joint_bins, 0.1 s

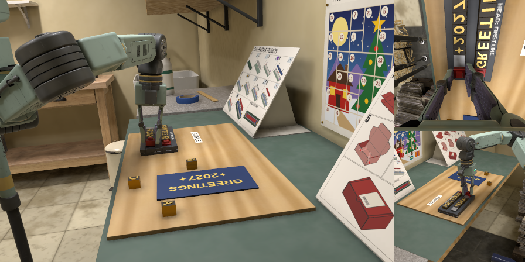R joints 59 106 -77 127 -63 93 -20, 559 49 917, -12 0 -99, 99 0 -12, 25. Torso joints 618. Camera 584 -831 1177, 12 95 -28, 99 -14 -7

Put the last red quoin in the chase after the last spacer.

129 128 128 130 126 126 130 45 128
